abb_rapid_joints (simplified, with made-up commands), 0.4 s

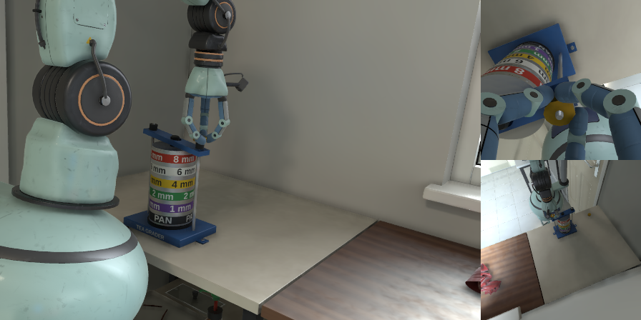R joints 14 -14 139 3 44 131, 243 -64 978, 1 0 -100, -84 -54 -1, 18, tips 0 -16 145, 12 -4 142, -2 21 142. Torso joints 227. Base. Camera -576 -576 1168, 87 44 -23, 47 -88 10
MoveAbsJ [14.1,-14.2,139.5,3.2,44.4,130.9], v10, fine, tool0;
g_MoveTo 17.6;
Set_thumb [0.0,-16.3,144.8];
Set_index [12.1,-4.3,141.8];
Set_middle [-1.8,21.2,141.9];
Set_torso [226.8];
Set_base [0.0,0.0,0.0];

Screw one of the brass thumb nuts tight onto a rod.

MoveAbsJ [13.1,-15.0,139.9,2.7,44.8,170.6], v10, fine, tool0;
g_MoveTo 0.5;
Set_thumb [0.0,-5.2,139.9];
Set_index [-1.2,-0.2,137.8];
Set_middle [-1.1,0.5,137.8];
Set_base [-0.3,0.3,0.0];
